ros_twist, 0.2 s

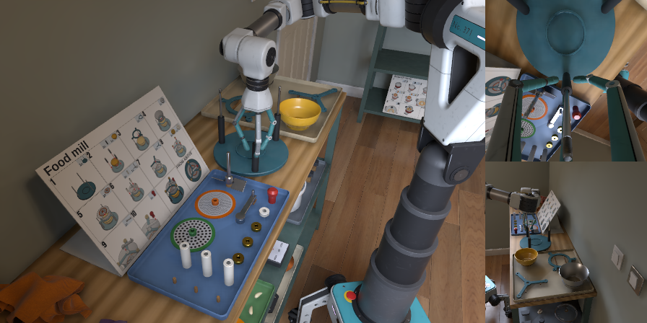R 421 -236 93, 0 0 -100, -84 54 0, 35, tips 0 -25 199, 21 12 199, -21 11 199. Base. Camera 574 624 717, -11 -79 -61, -99 13 1

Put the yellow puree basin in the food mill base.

twist: {linear: {x: 0.001, y: 0.000, z: 0.109}, angular: {x: 0.00, y: 0.00, z: 0.00}}
gripper: {position: 0.035}
thumb: {thumb_x: 0.000, thumb_y: 0.000, thumb_z: 0.000}
index: {index_x: 0.000, index_y: 0.000, index_z: 0.000}
middle: {middle_x: -0.002, middle_y: 0.006, middle_z: 0.000}
cmd_vel: {linear: {x: 0.000, y: 0.000}, angular: {z: 0.00}}
